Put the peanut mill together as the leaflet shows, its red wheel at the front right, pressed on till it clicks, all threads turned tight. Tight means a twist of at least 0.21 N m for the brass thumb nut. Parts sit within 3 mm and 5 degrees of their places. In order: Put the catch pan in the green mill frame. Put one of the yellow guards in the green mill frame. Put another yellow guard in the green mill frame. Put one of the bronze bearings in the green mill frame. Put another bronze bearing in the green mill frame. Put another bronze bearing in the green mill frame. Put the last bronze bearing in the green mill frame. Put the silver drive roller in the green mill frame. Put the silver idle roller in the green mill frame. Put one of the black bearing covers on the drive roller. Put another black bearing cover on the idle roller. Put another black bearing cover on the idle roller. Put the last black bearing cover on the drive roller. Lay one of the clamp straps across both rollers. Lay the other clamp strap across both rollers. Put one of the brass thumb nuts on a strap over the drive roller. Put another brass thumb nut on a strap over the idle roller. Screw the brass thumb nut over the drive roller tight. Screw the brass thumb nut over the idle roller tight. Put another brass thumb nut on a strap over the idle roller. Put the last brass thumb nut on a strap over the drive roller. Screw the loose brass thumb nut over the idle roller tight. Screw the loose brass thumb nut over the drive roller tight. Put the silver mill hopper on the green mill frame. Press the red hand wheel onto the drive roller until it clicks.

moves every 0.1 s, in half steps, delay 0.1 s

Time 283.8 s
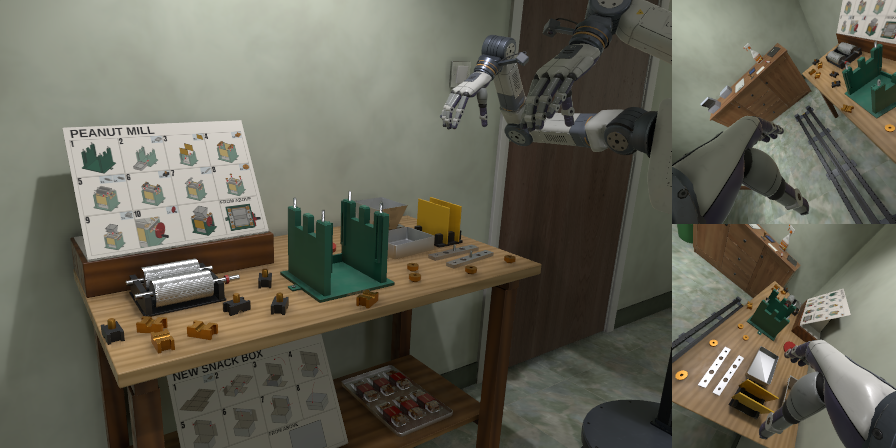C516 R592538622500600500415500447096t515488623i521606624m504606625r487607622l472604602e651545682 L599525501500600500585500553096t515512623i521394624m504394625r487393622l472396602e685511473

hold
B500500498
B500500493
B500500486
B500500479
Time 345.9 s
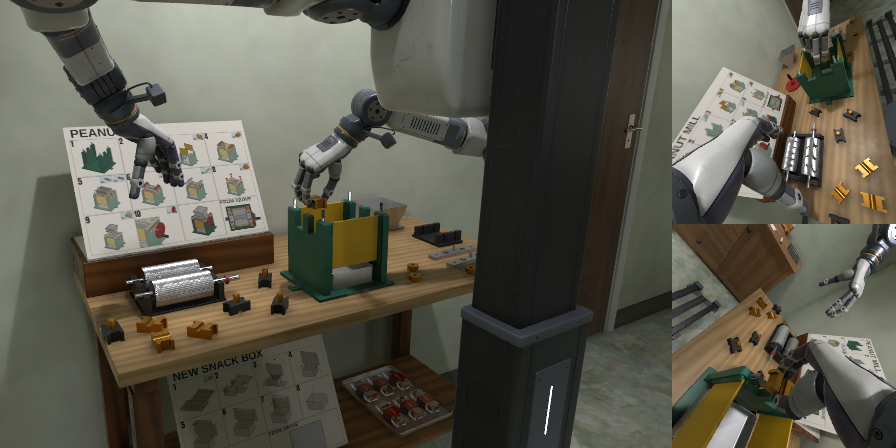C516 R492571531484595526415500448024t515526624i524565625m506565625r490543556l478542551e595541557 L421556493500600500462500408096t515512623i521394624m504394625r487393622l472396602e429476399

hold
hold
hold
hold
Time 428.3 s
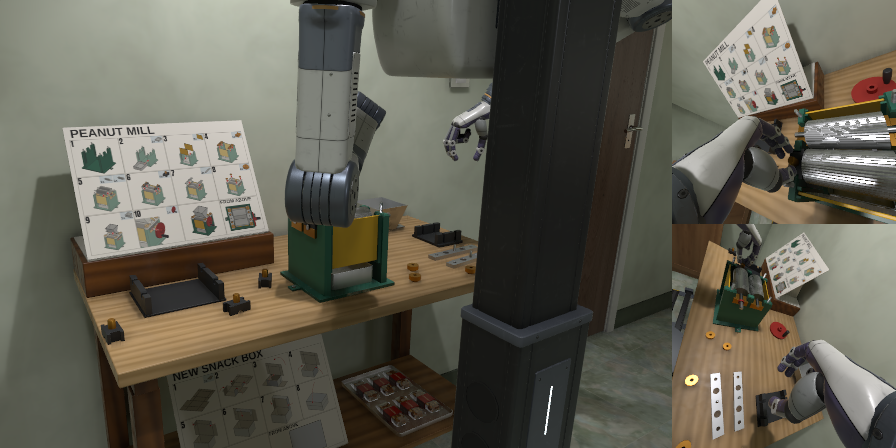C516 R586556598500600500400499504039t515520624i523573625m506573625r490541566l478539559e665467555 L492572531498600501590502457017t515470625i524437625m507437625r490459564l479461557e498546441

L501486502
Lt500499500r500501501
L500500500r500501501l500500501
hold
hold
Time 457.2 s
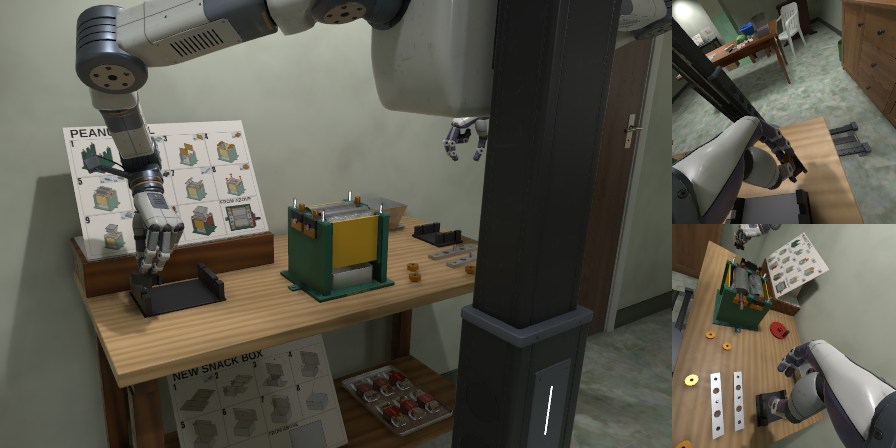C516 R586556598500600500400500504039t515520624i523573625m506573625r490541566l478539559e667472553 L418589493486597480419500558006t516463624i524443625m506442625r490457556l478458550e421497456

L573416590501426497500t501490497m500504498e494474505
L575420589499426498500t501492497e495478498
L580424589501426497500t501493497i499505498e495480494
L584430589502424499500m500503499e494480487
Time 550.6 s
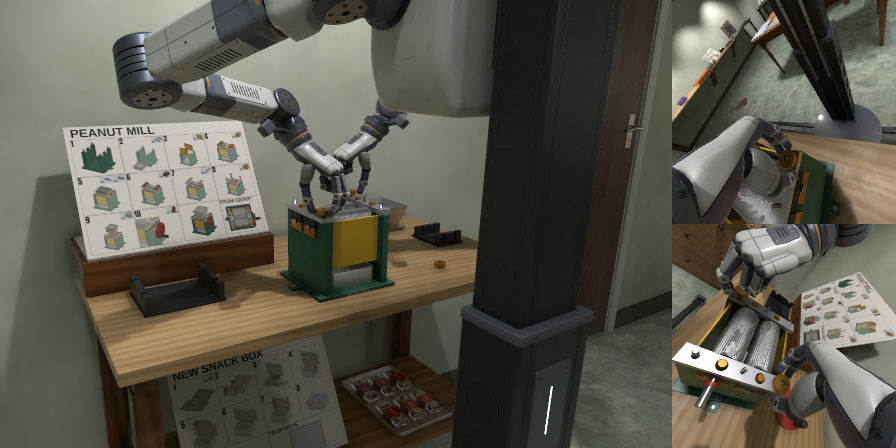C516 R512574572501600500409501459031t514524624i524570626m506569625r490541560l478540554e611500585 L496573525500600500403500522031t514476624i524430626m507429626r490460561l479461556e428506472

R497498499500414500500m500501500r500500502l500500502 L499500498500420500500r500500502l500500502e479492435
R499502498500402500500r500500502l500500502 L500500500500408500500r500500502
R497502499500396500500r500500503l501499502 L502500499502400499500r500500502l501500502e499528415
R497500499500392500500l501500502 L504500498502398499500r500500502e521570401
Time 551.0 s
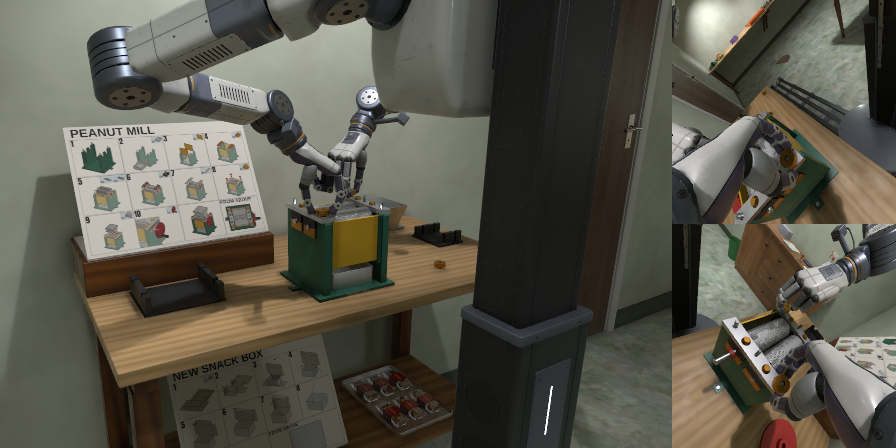C516 R512574572500600500449500414031t515524624i524570626m506570625r490541563l478539557e600502585 L496573525499600499407499464031t514476624i524430626m507429626r490460564l478461558e424505459

R497498499502390499500r500500502 L503500497502396499500r500500502l500500502e545598401
R500500500501390497500r500500502l500500501 L499500498500394500500l500500501
R501500502501386497500r500499501l500500501e395484482 L497500499501390502500
R501502502501382497500i500501500r500499501 L499500503501386502500e576594468
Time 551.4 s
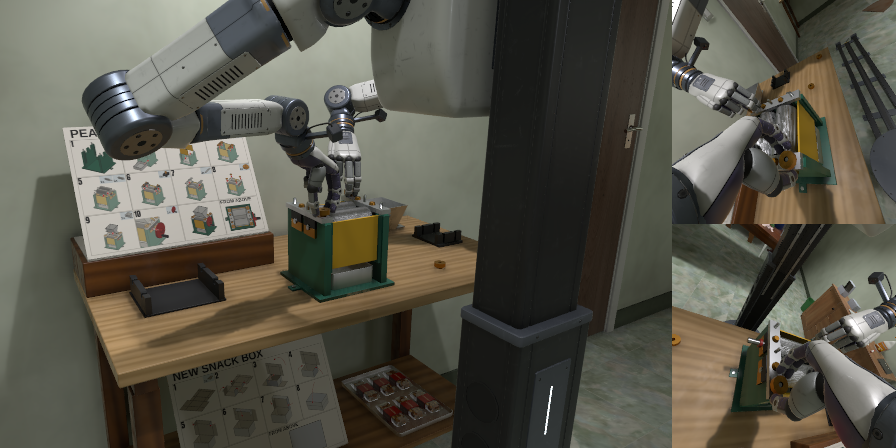C516 R511573572499600500522500402031t515524624i524569626m506570625r490541566l479539559e580502583 L496573524501600499453500412031t514476624i524430626m507429626r490460566l479461560e430520441

R501502502502378499500 L502500504501380502500
R500500500502376499500 L501502502501376502500
R500500500504378498500t500503500i500495500m500497500e447474484 L500500500499380503500t500497500i500505500m500504500e618596532
R501500502504408498500t500505500i500494499m500496500 L502500499499410503500t501495500i500507500m500505500
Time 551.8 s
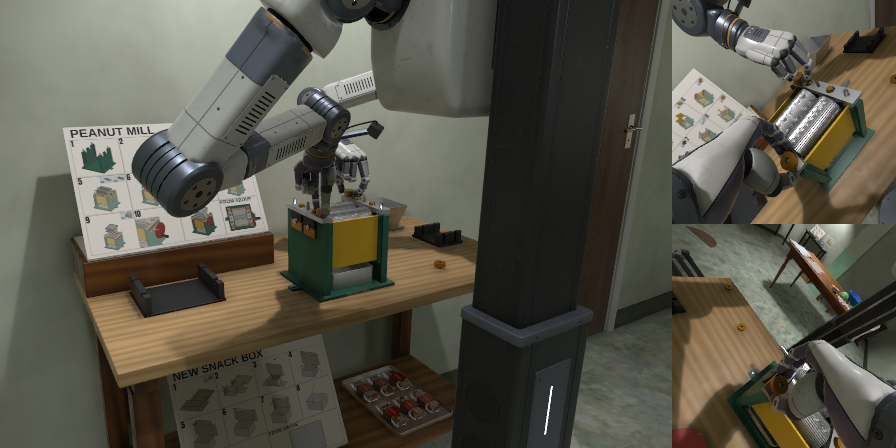C516 R511573572499600499592500460030t515524624i524569626m506569625r490540566l479539560e562498579 L496573525501600500541500409029t515475624i524431626m507431626r490460566l479461560e453544439

R501502502502450499500i500494499m500496500 L502500499499450503500i500507499m500506499
R501502502500482500500t500499500i500495500m500496500 Lt500501500i500507500m500506500
Rm500496501 Li499502500m500505500
R500500500i499501500m500496500 L500502500498498501500t501496499i499503499m500501499
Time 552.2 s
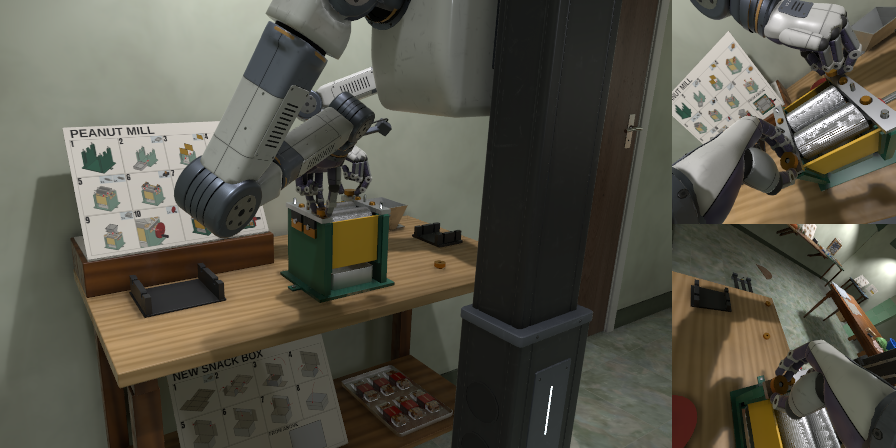C516 R511573572500600500598500482024t514525625i524564626m506564625r490540566l479539560e560496578 L496573525500600501560500420023t514474624i525436626m507436626r490460566l479461560e460548442

R498500501502500499500m500495500 Lt502487497i499505498m499502498r500500498l500500498
R498500501t501507499i499495499m500498499r500500499 L501502497t502481495i499509497m499506497r500500497l501500497
Rt501513497i499492498m500495497r500500497l500500498 Lt502485497i499508498m500505498
R498500501500518500500t502515497i499491498m500494497l501500497 L500500500500518500500t502488497m500505498r500500497l501499497
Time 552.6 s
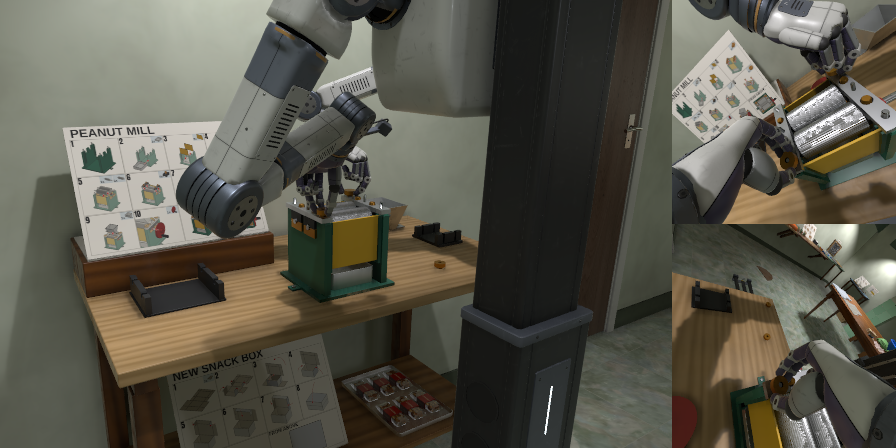C516 R512573572500600500598500482022t515526624i524563625m506563626r490540566l479539560e559496578 L496573525500600500561500421020t514471624i524436626m506437625r490460563l479461557e461548442

R498500501500562500500t502513497r500500497 L498502501500560500500r500500497
R500500500501602502500t502513497m500493497r500500497l501501497e536518512 L498502501500600500500l500500498e394422469
R501500502501622502500t502512497r500500497 L499502498500618500500t502487496i498509497r500500497l500500498
R501500502498622501500t502514496i499491497r500500497l500500498 L499502498500618500500t501485496m500505498l500500498
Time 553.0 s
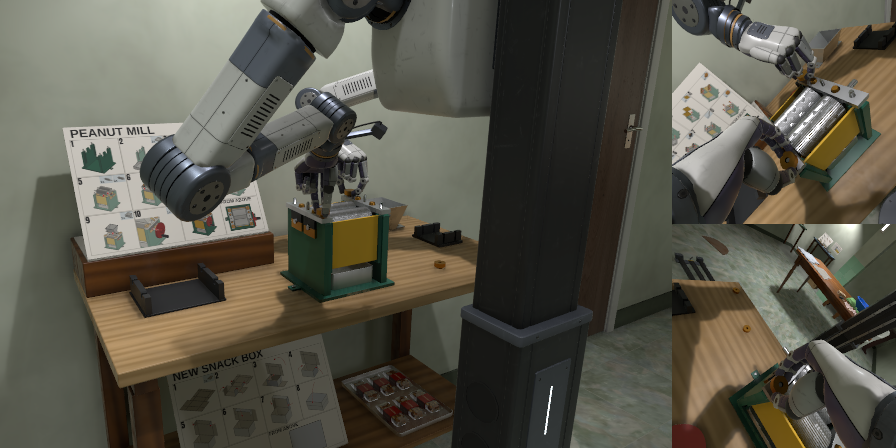C516 R511573572500600501579501439021t514527624i524563625m506562625r490540562l479539556e563498579 L496573525500600500519500402020t515472624i524436626m506437625r491460560l479461555e450541439

R502500504498622501500t503516496i499490497m499492497r500500497l500500498e585518523 L499502498499618498500t501483495i498511496m500506497r500499497l500499498
R502500504498618501500t503518495i498489497l500500498 L499500498499614498500i498512496m500507497l500499498
R503500501501612502500m499491496r500501498l500501498e601508520 L497500499499608498500
R503500501501608502500t504517495m500491496l500501498 L498500501499604498500r499499499l500499499
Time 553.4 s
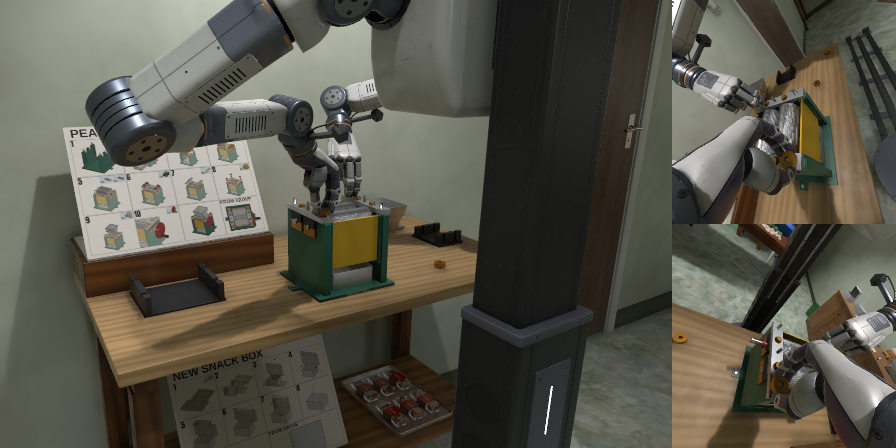C516 R511573572501600500509500400020t513528624i524563626m506563625r491540559l479540553e578502583 L496573525499600500443500418020t515471624i524435626m506436625r491459557l479459552e432522440

R503500501501606502500r499501498 L498500501499602498500
R503500501499608503500e601498505 L498500501499604498500
R504500500501602502500 L497500499499600498500r500499499
R504500500501594502500r500502499l500501499 L498500501500592500500
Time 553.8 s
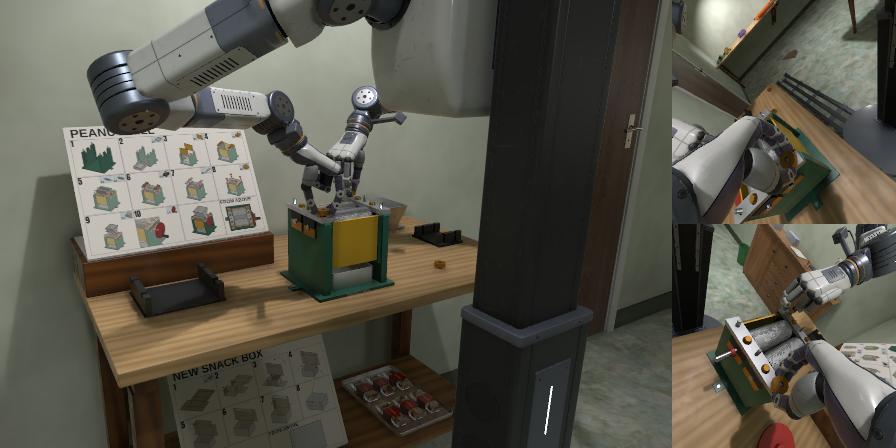C516 R511573572501600500440500420020t514528624i524563626m506563625r490541557l479541551e598503585 L496573525500600500403500474020t515471624i524435626m506436625r490458557l478459551e427513453

R504500500501586502500 L498500501500586500500e515494577
R505500498500580500500 L497500499498580501500
R505500496500576500500e543510489 L498500501498578501500
R505500496500576500500e543550474 L498500501498576501500
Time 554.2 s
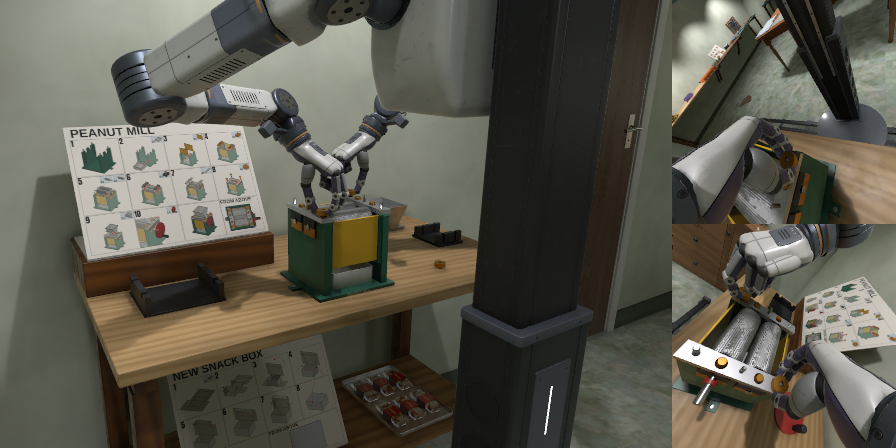C516 R511574572501600500404501474020t514528624i524563626m506563625r490543556l478542551e612501584 L496573525501600500407501537020t514470624i524435626m506436625r490458556l478459551e431512471

R504500494501578502500e541586455 L498500501501578502500
R503500497503588501500e528600446 L498500501501586502500e532486576
R503498497502596499500t504514496i499490496m500492497 L498500501501592502500t502487497i498511497m500507498r500499500e534476581
R503498497502578499500t502506499i499495499m500496499 L498498501499574503500t501494499i499504499m500503499
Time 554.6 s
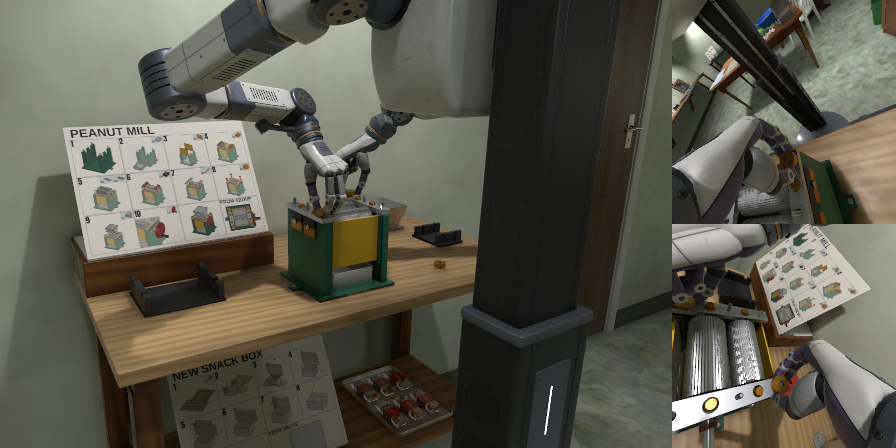C516 R511574572500600499403500524020t513528624i524563626m506563625r490543556l478542551e617513577 L496573525501600501436500577020t514471624i524435626m506436625r490458556l478459551e435511481

R503498497503542501500t500499500i500501500m500501500 L498498501499540503500t500501500i500499500m500499500r500501500
R502498495502486499500t500497500i499502500m500502500 L497500499499488503500t500503500i500497500m500497500r500501500
R500500496502436499500t500495500i499504500m500504500 L497500499500442500500t500504500i500496500m500496500
R501500497502410499500m500503499e505432540 L497500499500416500500e464508435
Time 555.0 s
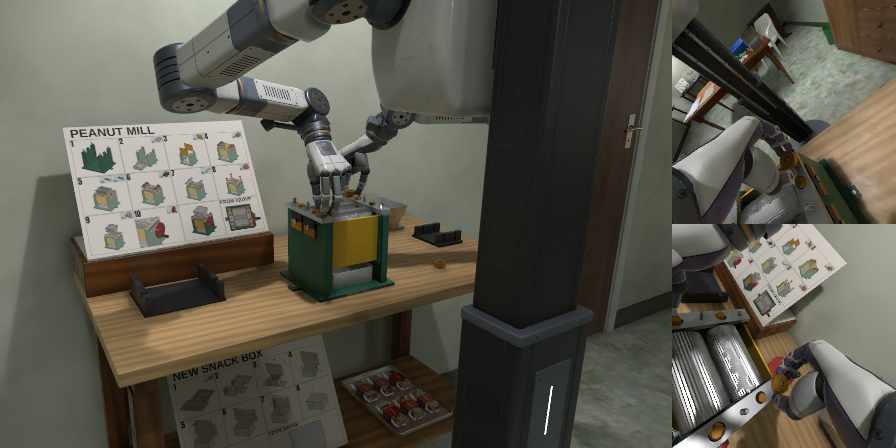C516 R512573572500600500408500540025t514526624i524567626m506566626r490543556l478542551e616521573 L496573525500600500448500586025t514473624i524433626m506433625r490458556l478459551e438509488

R499500498500410500500t500498500i500502500e487412550 L497500499500416500500i500497500r500500501l500500501
R500498500500418500500m500501499e468404552 L499500498500422500500i500499500m500499500r500500503
R502498504500424500500i500503500m500501500r500500501l500500501e461420540 L500500500499426498500r500501503l501503503
R502500504500424500500t501501500i500502499r500500503l500499503 L500500500500426500500
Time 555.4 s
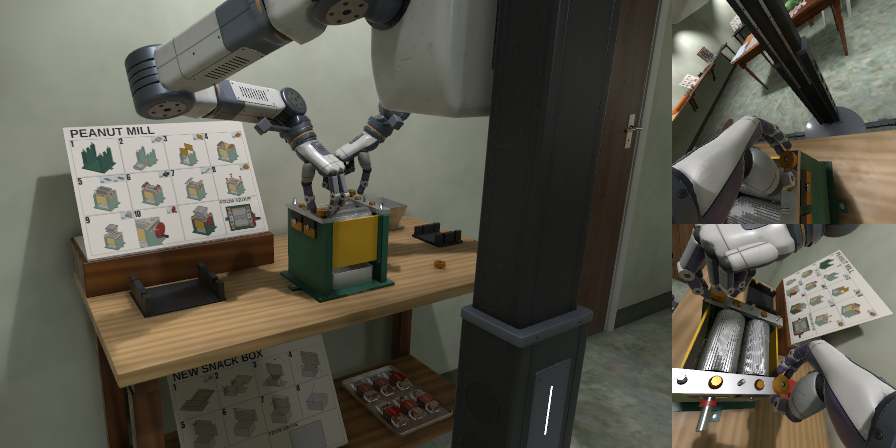C516 R512574572500600500402500482031t514523624i523569626m506569625r490543556l478542551e614505582 L496573525500600500410500544030t514475624i524429626m506431625r490458558l478459552e432510476

R499500503500422500500i500500499r500499503l501497504 L500500500502426499500t501501500r500500502l501502503
R499500498500420500500r500498507l500499504 L501500497502426499500r500500502
R499500498500408500500r500499504l500499502 L499500498502412499500l500499504
R497500499500392500500r500500504l500500502e415512501 L500500500500398500500m500499500r500500502e490510415
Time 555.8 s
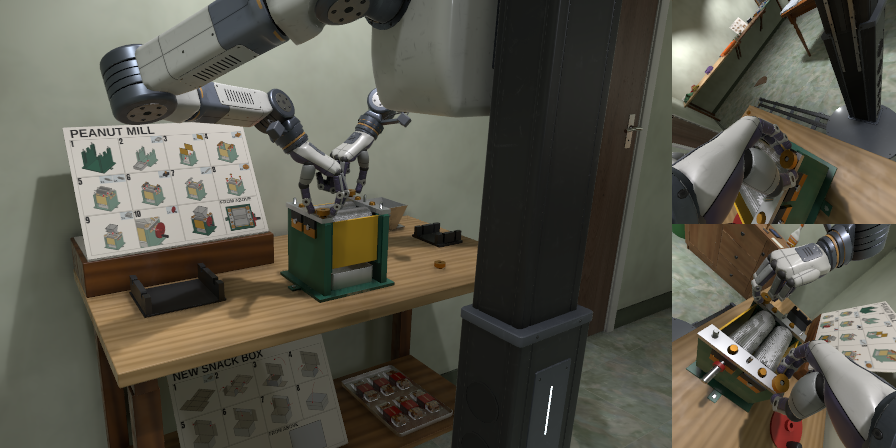C516 R512574572500600501425501434031t514524624i523570625m506570625r490541562l478540555e606501585 L496573525500600500400500494031t515476624i524430626m506431625r490459561l479461556e427511462

R497500499498386501500r500500502 L501500497500394500500r500500502e512544405
R497498499500388500500r500500502l501500502 L501500497502394499500l500500502e534570406
R500500500501390497500r500500502 L501500497502394499500r500500502
R501500502501390497500r500500502l500500502e394488484 L502500499501394502500e552570441
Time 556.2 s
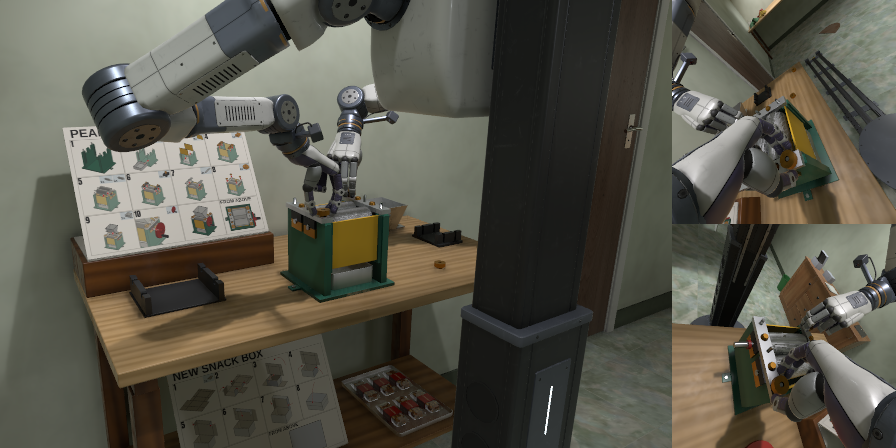C516 R511573572499600500492500400031t514524624i523570625m506570625r490541564l479539557e589503584 L496573525500600499430500428031t515476624i524430626m506430625r490459563l479461559e429518445

R501500502501386497500r500499501l500500502 L501500502501390502500r500500502
R501502502502380499500 L501500502501384502500
R500502500502376499500e422476478 L501500502501380502500r500501501
R498500501504374498500 L503500501501378502500
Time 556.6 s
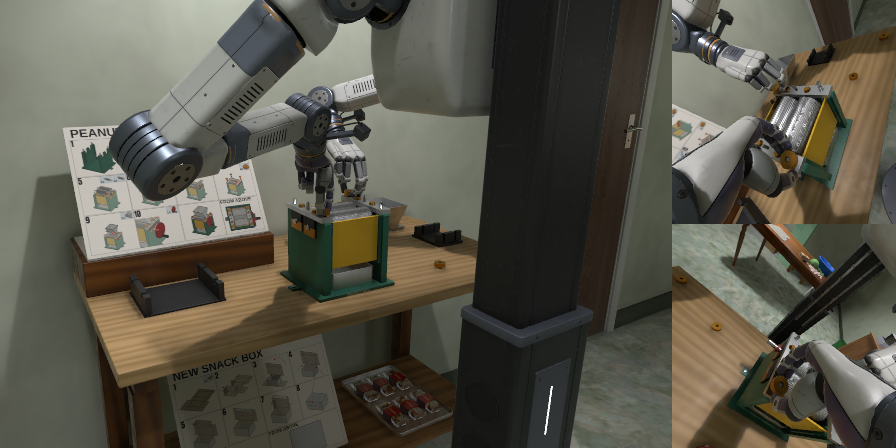C516 R511573572499600499573500432030t514524624i523570625m506569625r490540566l478539559e566499580 L496573525501600500509500400031t515476624i524430626m506430625r490459565l479461560e446538436

R501500502504388498500t501504500i500496500m500496500 L500500500499390503500t500496500i500507499m500504500
R501500502502426499500 L502500499499428503500
R502500504502464499500i500496500m500495500 L502502499497464503500i499506499m500505500
Rt500498500i500496500m500495500 Lt500501500i499505500m500505500
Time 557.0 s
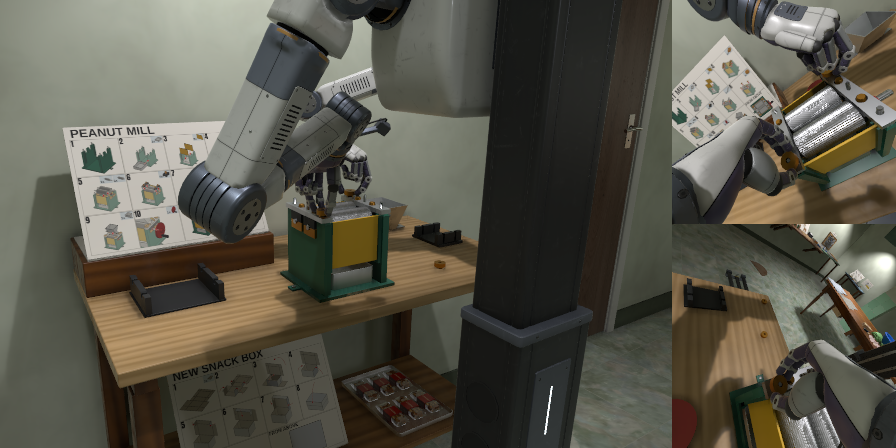C516 R511573572499600500598500479025t515526624i523566625m506566625r490540566l478539559e560496578 L496573525501600501558500418025t514474624i524435625m506433625r490460566l479461560e462549439

Ri500495500m500501500 Li500499500m500505500
Rt500501500i501500500m500499500 Li500499500m500502500
Rt501508499i500497499m500496499r500500499 L500502500500500500500t501493499i499502499m500501499
Rt501515497i499494498m500492498r500500497l501500497 Lt502487497i499507498m500504497r500500497l500500497
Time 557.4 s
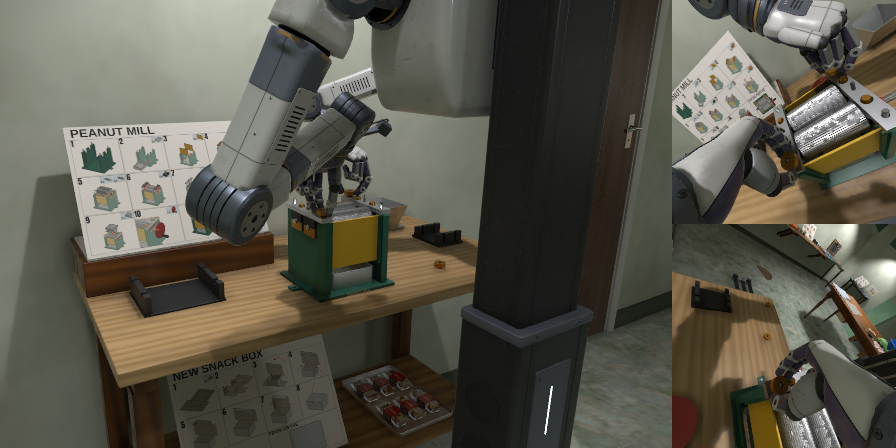C516 R512573572500600500598500482024t515525624i524565626m506565625r490540566l478539559e560496578 L496573525500600500560500420024t514475624i524435625m506436626r490460566l479461560e465550440

L500500500t501490498i499505499m500504498l501500497
R500500500500534500500t501515496i499493498m499492497r500500497e505504502 L500500500500532500500t502488497i499506498m500505498r500500497e456476491
R500502500500580500500r500500497l501500498 L500500500500578500500t502485496i499508498m500507498r500500497l501499497
R500502500500614500500t502517495i498491497m500491496l500500498 L498500501500612500500t502484496
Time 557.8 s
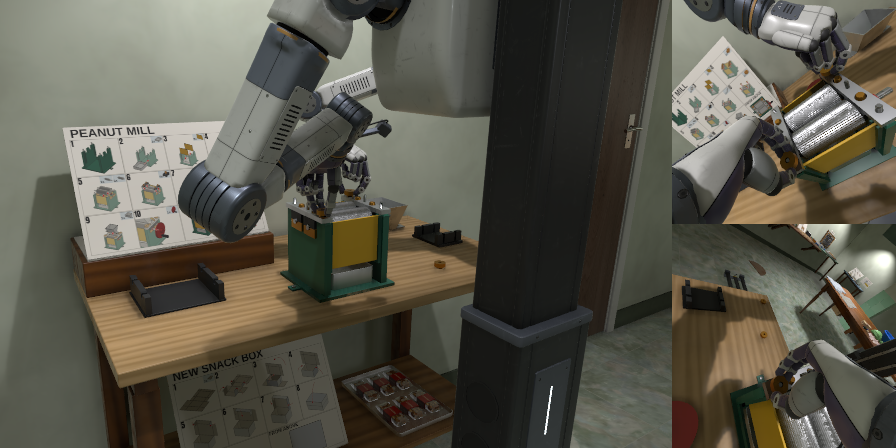C516 R511573572500600500591500459020t515528624i524564625m506563625r490540562l479539556e561497579 L496573525500600500541500409021t515472624i523436625m506437624r491460562l479461556e456546438

R500500500500624500500r500500497l500500498e561522519 L500500500499620498500t501483495i499509497r500500497l500500498
R501500502499624503500t502519494i498489497m500490496r500500497l500500498 L502500499499620498500t501480494i498511497m499508497r499500497l500500498
R503500501499622503500t502522493i498488497m499489496l500501498e590516525 L500500500499618498500t501478493i498512496m499509496l500500498
R503500501498616501500t503523492i498487496m499488495r500501498l500501498 L499500498501612497500r500499498l500499498
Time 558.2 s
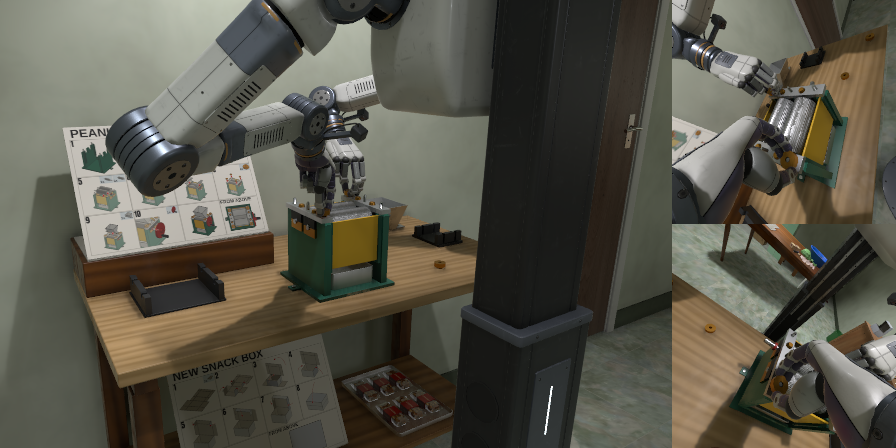C516 R511573572500600500539500408020t514528624i524564625m506563625r490540559l479540554e571501581 L496573525499600499470499405020t515471624i523436625m506437625r490460559l479460554e440532436

R503500501500612500500e602508517 L499500498501608497500l500499498
R503500501501608502500i498488496r500501499l500501499 L499500498499606498500t501479493r500499499
R503500501501610502500r499501499l500501499e609496508 L499500498499608498500
R503500501501610502500 L500500500499608498500t500480493i498514496m500510496r499499499l500499499
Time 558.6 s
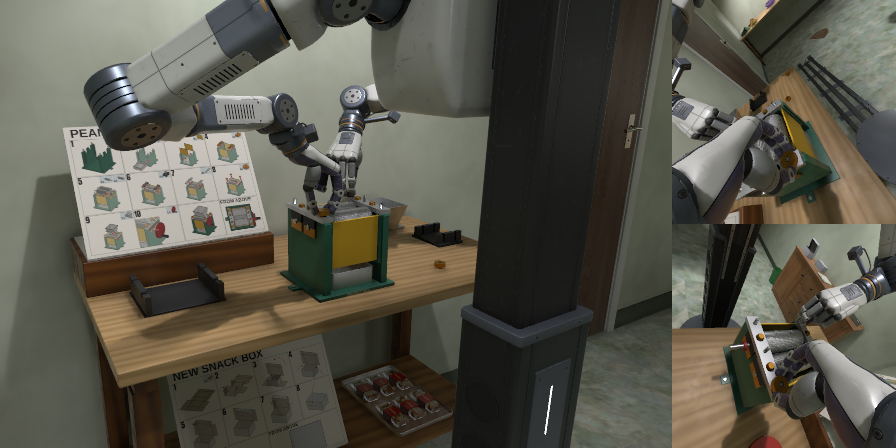C516 R511573572501600500464500407019t514529624i524563625m506563625r491541557l478541552e590503585 L496573525499600500414500450019t516470624i523435625m506437625r490459557l478459551e429518446

R503500501501600502500 L499500498499600498500
R502500499501590502500r500501499 L499500498498590501500e512492580
R503500501501584502500 L499500498498584501500t498481493i499515495r500498499
R504500498500582500500t507522493r500502499e545500493 L498500496498580501500
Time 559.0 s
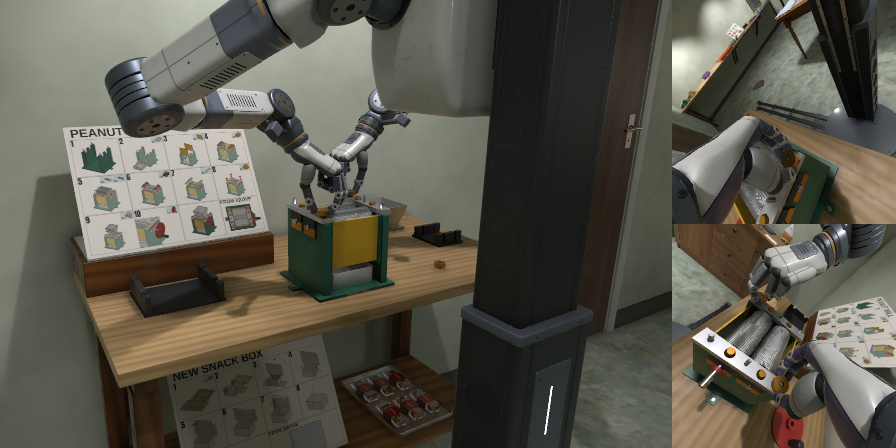C516 R511574572501600500414500450019t511530623i524563625m506564625r490542556l478541551e607501585 L496573526500600501401500512019t518470624i523434626m506438625r490458556l478458551e430515461

R503500497500578500500e544536480 L498500495498578501500
R500500496502578499500t510521493m499485494e542576461 L498500495498580501500t494481494i499517495m500507497
R501498497504586500500e533600446 L497500493498588501500e526480578
R502498499504598498500t514522493 L497500493499596503500t490482493e531474583
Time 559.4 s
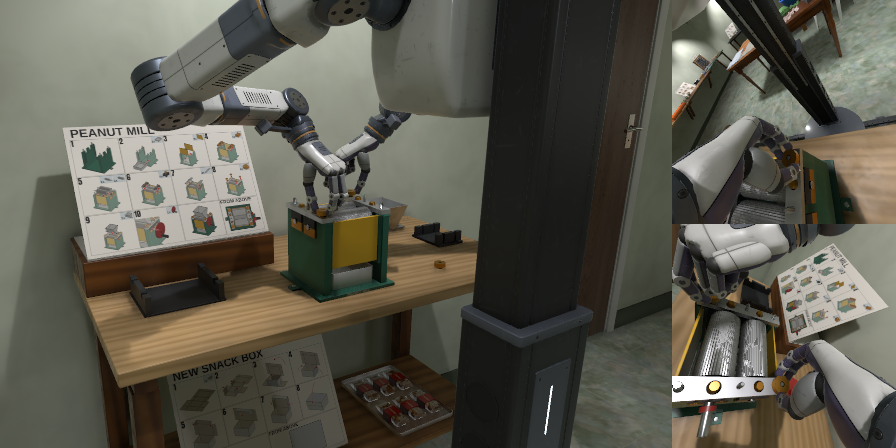C516 R512574572500600499400500509018t507530623i524562625m506565626r490543556l478541551e617512578 L497573526501600501426500567017t522469624i525433626m504441624r490457556l478458551e435513479

R502498499503588501500t508511498i498495498m500492497 L494498492499584503500t494491498i498509498m501502499
R502498499503558501500t501499500i499500500m500499500 L494498492497556503500t499500500i500501500m500499500
R500498496504506498500t501496500i499500499m501503500 L490498492499508503500t506504501i500498500m500495501
R498498496503456497500t502494501i499502500m500504500 L487500491499458503500t504505500i500497499m500492501
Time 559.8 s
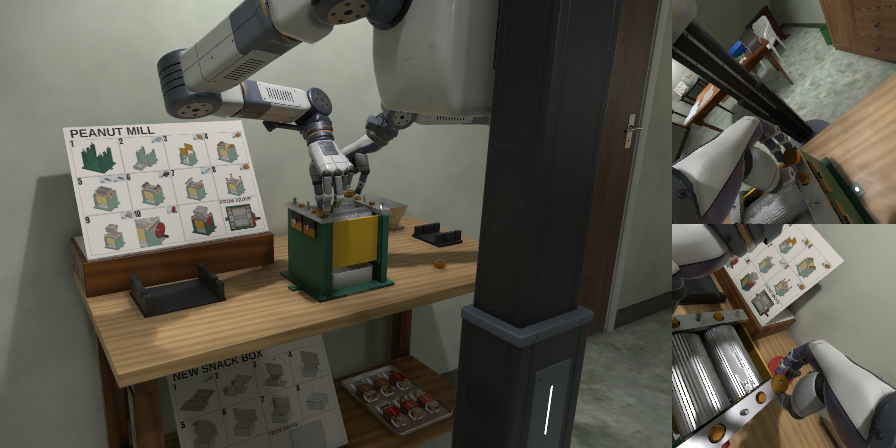C516 R512574572498600499412499548020t506530623i525566626m506565626r490543556l478541551e616521573 L497573526501600500456500590017t518470624i525431626m504443623r490457556l478458551e439511488

R499500498503422497500t503494501i499503499m500505499r500499502l500499502 L488500492498422501500t502504500i500497500m500492501
R499500498502408499500t505496501i499503500r500500504l500499504 L493500494500410500500i500498500e464508424
R500500500503408501500t505498501m501502499r500499504l500499503 L497500499500410500500e465504423
R502500504501414502500t504499501m501500500r500497504l501499505 L500500500500414500500
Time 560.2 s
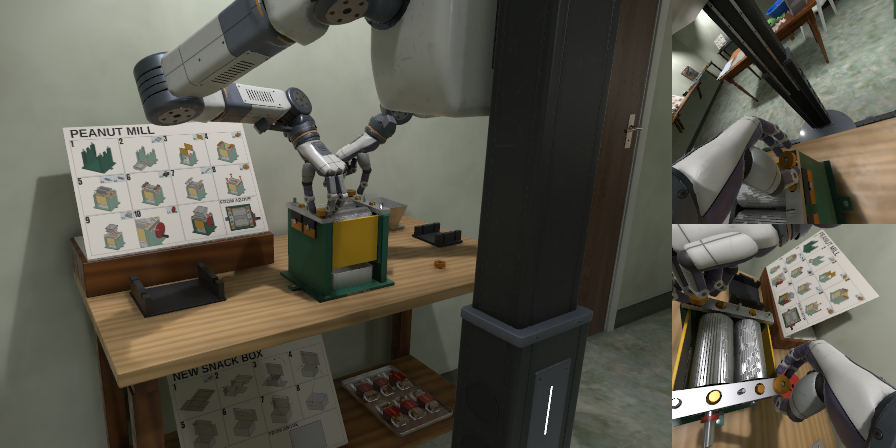C516 R512574571501600500400501499031t511524624i524569625m506571625r490543559l478540554e617513578 L496573525500600500418500558028t521474624i525428626m504433625r490457556l478458551e434513478

R502498504501422502500t503505500i500495500m500495500r500498507l501499505 L501500502500422500500t494497500i499508499m502499500r500503511l501503509
R500498500501444502500t502506500 L499500503500446500500
R501498497500468500500i500495500m500498500 L497500503502470499500i499507499r500502508
Rt501504500i499500500m500501500r500500501 L497500503502488499500t499497500i499501499
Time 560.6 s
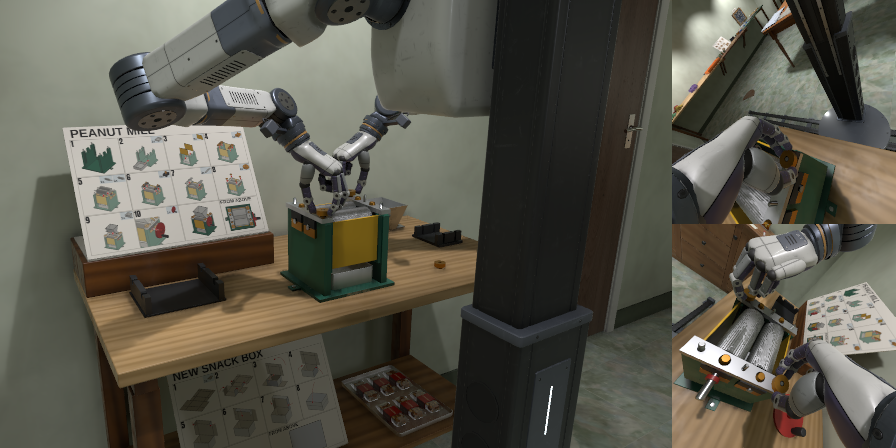C516 R512573572500600501411500455024t514528624i524566626m506568626r490540566l479539559e612507581 L496573525500600499401500516024t516472624i524433626m506432625r490460565l479461559e430513466

Rt501504499i499497499m500497499
Rt502512496i499493498m500491497r500500497l500500498 Lt500497500
Rt502515495i499491497m500489496 Lt500497499i499504499m500502499
Rr500500497l501500497 Lt501488496i499509498m500506498r500499498l500499498
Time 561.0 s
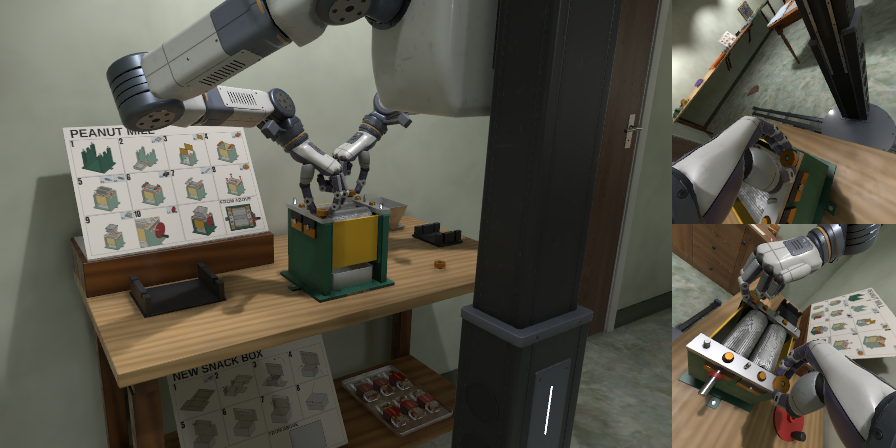C516 R512573572500600500412500452020t515531624i524564625m506567625r490540564l478539558e611507582 L495573525500600500401500513023t515470624i524432625m506432625r490460566l479461559e429513464

R501500502500510500500t502523491i498488496m499486494r500500497e505492502 L500500500500508500500t502477492i498515496m500512496r500500497l501500497
R501500502500524500500t503526490i498487496m499485494r500500497l501501498 L501500502500524500500t504467485i497521493m500517493r500500497l501500497
R501500502500536500500t503527489m499484494r500500497l501500498 L501500502500536500500t503475490i498517495m500512495r500500497l501500497
R500500500500540500500t505530487i498485495m499482493r500500497l500500498 L500500500498540501500t502476490r500500497
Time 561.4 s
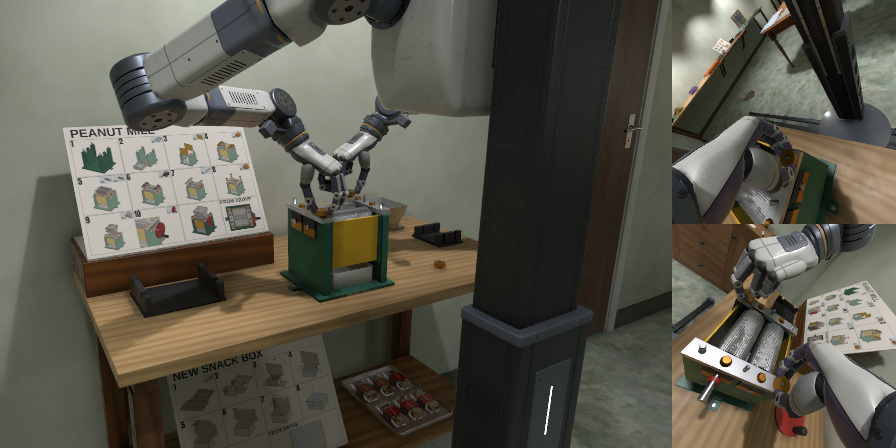C516 R512573571500600500407500464019t513531623i523562625m506567625r490540561l479540555e613506582 L496573526500600501403500526019t517468623i524432625m506435624r490460562l479461556e430514468

R501500502500542500500t507534484i498485494m499480491l500500498 L500500500498542501500t501472488i498519494m499512495r500500497l500500498
R499500503500542500500t509534484m499479490r500501497l500500498 L499500498498542501500t500469486i497521493m499513495r500500497l500500498
R499500503500542500500l500501498 L499500498500542500500t499468484i497523492m500513494l500500498
R499500503502542499500t512534484i497487495m498477490 L499500498500540500500t497468484r500499497l500499498e510490537
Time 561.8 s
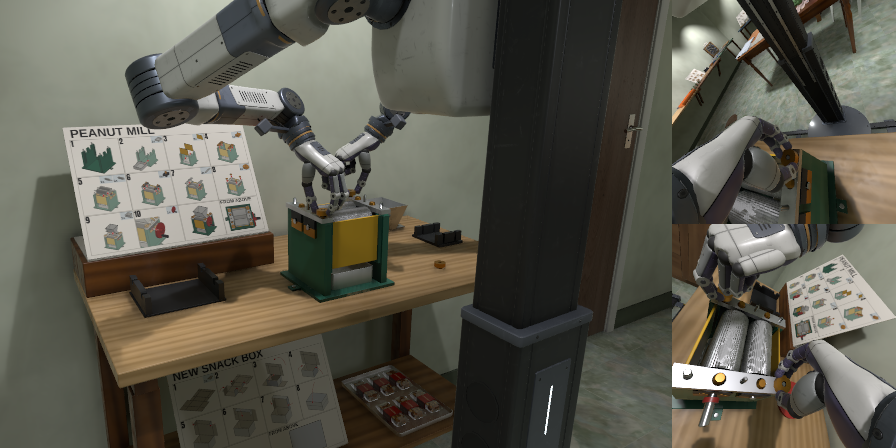C516 R512574571500600499400500491017t508532623i525560624m508569625r490541558l479540553e616508580 L496573526500600500414500551017t521467623i525432625m504437624r490460559l479461553e433513475

R499500503502542499500 L499500498500542500500
R499500503500542500500t516533484r499501499l500501499 L500498496498542501500
R497498503500544500500 L499498494499542503500t492470485r500499499l500499499
R498498505502544499500t519533484m499477489r500501499 L498498495499544503500
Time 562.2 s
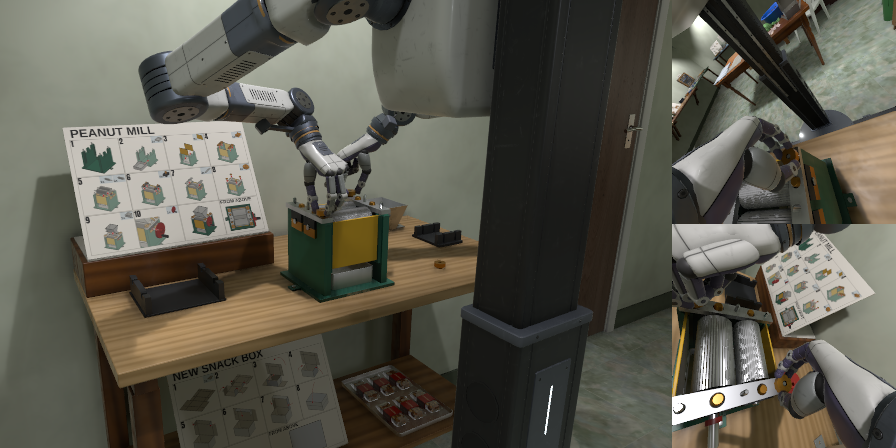C516 R512574571500600499401500515016t505533622i525559624m506569626r490541557l478541551e617512578 L496573526501600501429500570015t525466623i525432625m504439624r490459557l479460552e435512480

R498498505502544499500e494524487 L497498493498544501500t488470485m501508495r499499499l500499499
R498498505502544499500t522533484i496488495r500501499 L495498494498544501500
R499498507502536499500 L495498494498534501500t485470485m502507496r499499499
Rt510533484i497488496m501473488 Lt484470485
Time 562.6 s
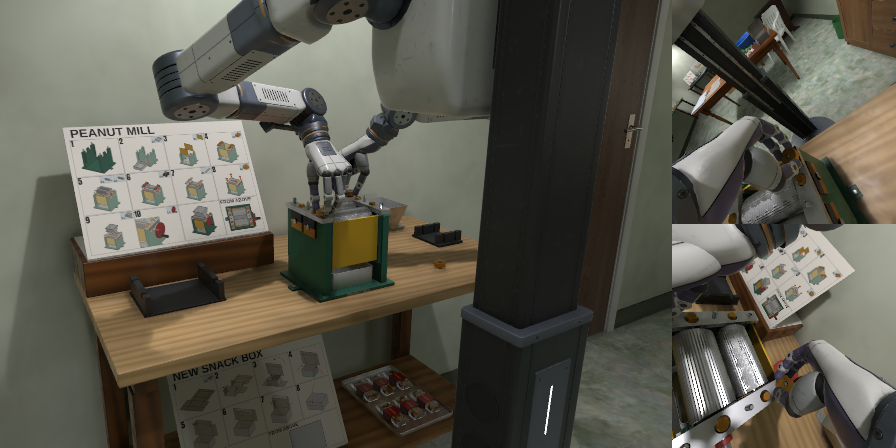C516 R511574570499600499409500540006t522541621i524555623m504568625r490542556l478542551e616517575 L497574526501600501450500587014t527465622i525432626m503441623r490458556l478458551e439512486

Rt495518491i497488495m501478491
Ri497485495r500501500 Lt483471485i496525491r500499500
Rt493514493i497484494m495481492
Rt496513493 Lt491478491i498518495m502505497
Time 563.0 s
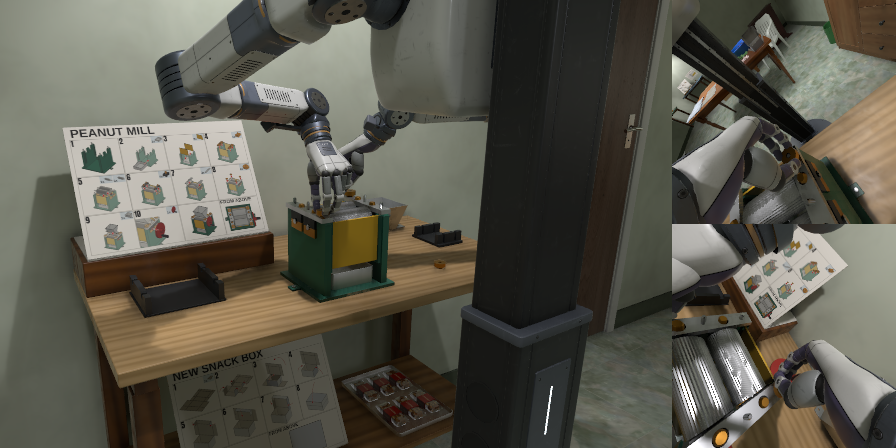C516 R510573571499600499411499545000t526553617i522558624m506563625r490543556l478542551e615519575 L497574526502600500453500588014t526465622i524431626m504441623r490457556l478458551e439511488

R512500508501496497500t494503499i499491496m500487494r500499502l500499501 L493498490500498504500t496494498i500505499m501501499r500501500
R512502508501484497500t491484505i500503499m501499498r500498507l501498505 L492498488500486504500t500501500i501499500m500499500
R512502508504456498500t489472508i501511501m501506500l500499505 L492498488499458503500t499503500i500497500m500496500
R511502506504432498500t488468508m500507500r500499504l500499504 L493498490498432501500t499504500i500495500m500494500
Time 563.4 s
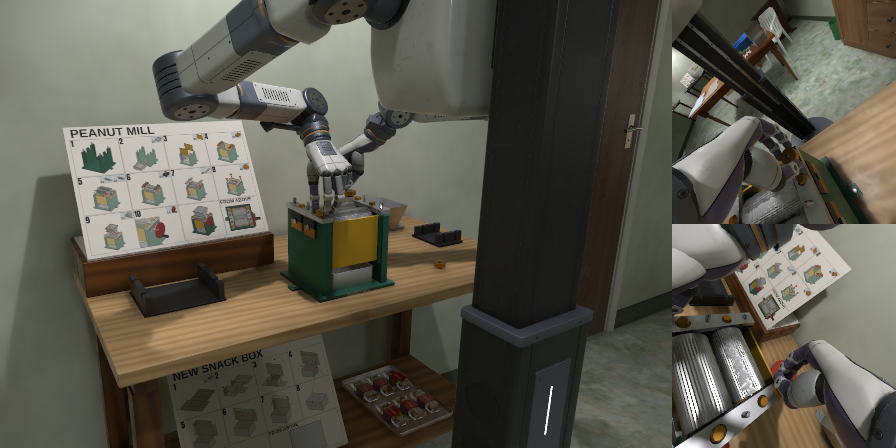C516 R510573571499600499407500538000t526552616i523560624m506564625r490541560l478540554e615518575 L497573526501600501447499585017t527467623i525430626m503440623r490458556l478458551e439511487

R512504508501418497500t486465508m501507500r500500502 L494500492498418501500i500496500e465506432
R512508512501418497500t484466505i500503500m500502500r500500502l500500502e485434535 L497500497498416501500i500501500e466502430
R502502510500418500500t491486501l501500502 L499500503500418500500
R498500505501422502500t500509500i500496500m500497500r500499503l501500503 L499500503500420500500t490502502i499505500m502497501r500501507l501502506
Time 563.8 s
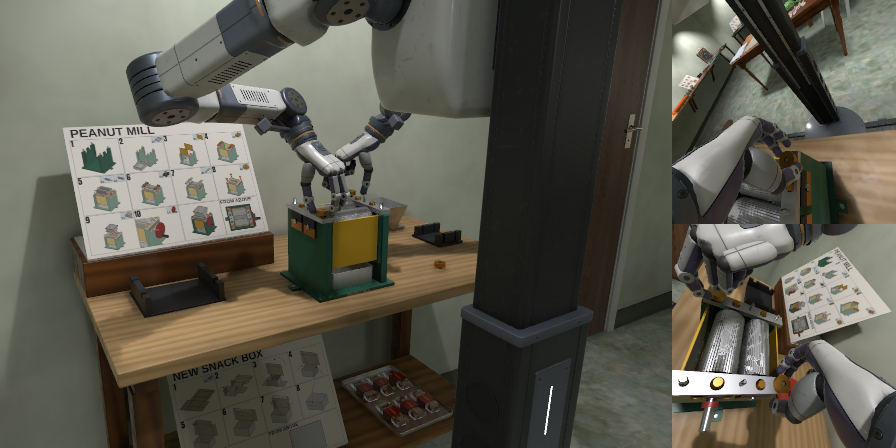C516 R512574572501600501403501477042t511513625i524570625m506571625r490541564l478540558e614504582 L496573525499600500408499538024t526470622i525428626m503434623r490458556l478458551e431513471

R497498499498438501500t504513500i500498500m500495500 L497500499501440497500t489501502i499507500m503496502r500502510l501503509
R500498496498464501500t504512499i500501500m500495500 L497498499501464497500i499507500
R504498498498484501500t502508499i500502500m500495500 Lt496497500i500507499
Rm500499500 Lt499496500i500502499
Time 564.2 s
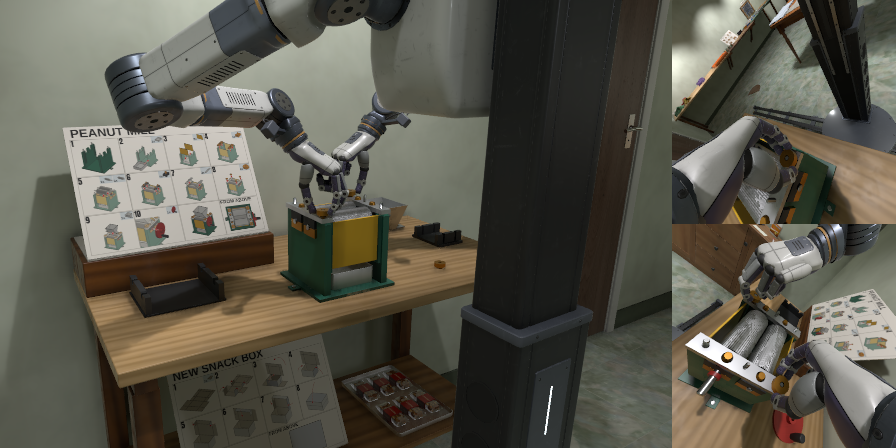C516 R512573571500600500414500450026t515526624i524569625m506566626r490540566l479539560e610504583 L495573525500600500400500510025t516471624i524432626m506430625r490460566l479462559e429514464

R503502503500512500500 L501502502500512500500t499500500i500504499
R502502499500528500500t501508498i499494499m500492497r500500499l500500499 L501500502500526500500t500489497i498510498m500506498r500500499l500499499
R502502499500538500500t502522492i499487496m499484493r500500497l500500497 L501500502500538500500t502475490i497517495m500513495r500500497l501500498
R500500500500542500500t504534485i498481494m499478490 L501500502500540500500t504467485i497521493m499516494l501500497
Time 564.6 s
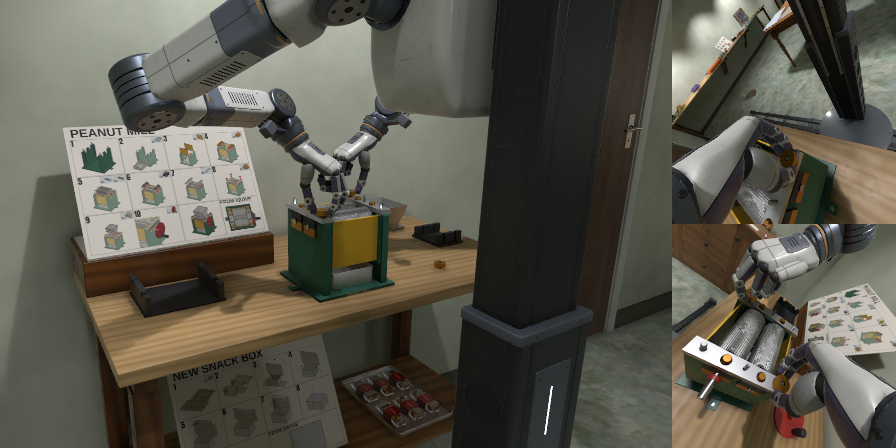C516 R512573572500600500409500459022t514530624i523566625m506567626r490540566l479539559e611503583 L496573525500600500402500520021t515469624i524433626m506433625r490460565l479461559e430514465

R500500500500542500500t505534485m499478490r500500497l501500497 L501500502500542500500t503473489i498519494m499510496r500500497l501500497
R500500500500540500500t507534484m499476489r500500497l501501498e512500497 L500498500500540500500t502471487i497521493m500511496r500500497
R501500502500540500500t509534484r500500497l501501498 L500498500499540503500t501467484i497523491m500511495r500500497l501500497
R501500502500542500500t511534484i498488496r500500497l500500498 L499500498499542503500t500466483i497525491m500511495r500500497
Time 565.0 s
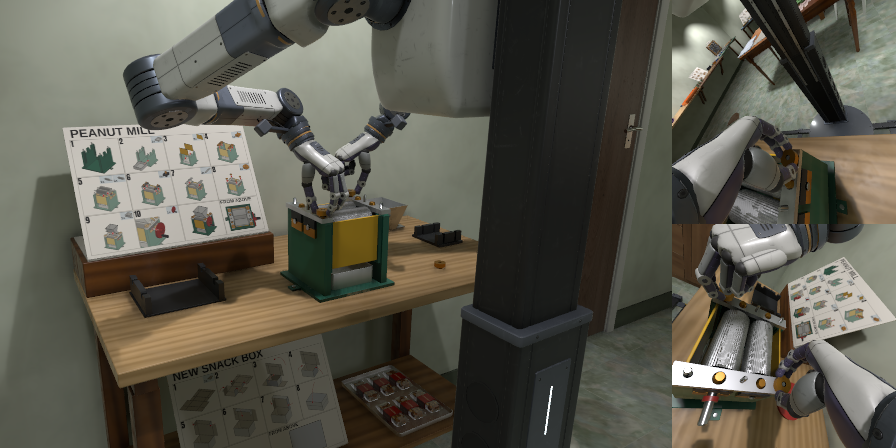C516 R512574571500600500401500489018t509532623i524561624m510568626r490540561l479540555e615504582 L496573526501600500413500549018t520468624i523432626m506437624r490460561l479461555e433514474

R501500502502542499500t512534484m495475489r500500497l500500498 L498500496500542500500t498466483r500499497l500500498e513490538
R499500503502542499500t514534484m494474488l500500498 L498498496500542500500t496467484r500499497l500499498
R500500504502542499500t517534484i497490496r500501498l500501498 L498498496499540503500
R499498503500542500500 L498498496499542503500
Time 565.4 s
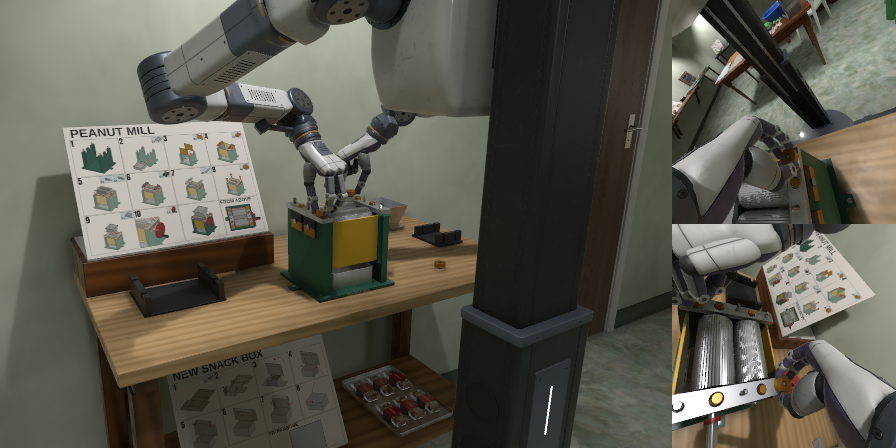C516 R512574571500600500401500513015t506533623i525560624m499565626r490540559l479540553e616508580 L496573526501600501428500569015t523466623i527433626m504438623r490459558l479460553e435512480

R499498503500544500500t519533484i496488495m507479490r500501498l500501498 L498498496498542501500t492468485r500499499l500499499
R497498503502542499500t513531485m507481491r499501499 L498498495498542501500
R497498503502532499500 L496498495499530503500t488469484i494526490m502507496r500499499
Rt514530486m505477490r499502499 Lt486469484r500499499l500499499
